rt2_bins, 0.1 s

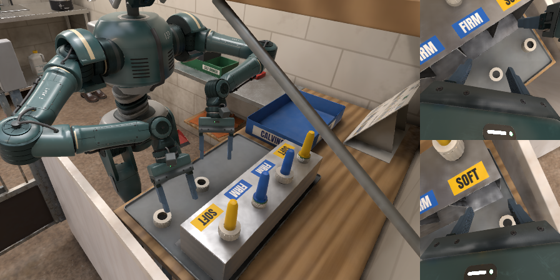R 471 -213 121, 53 -13 -84, -25 -97 -1, 76. L 435 -26 154, 37 -39 -84, -73 -68 -1, 76. Base. Camera 844 -551 690, -52 62 -58, 75 67 5

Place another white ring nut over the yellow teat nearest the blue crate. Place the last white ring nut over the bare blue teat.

0 117 125 120 129 128 141 78 119 124 114 128 128 137 79 128 128 128
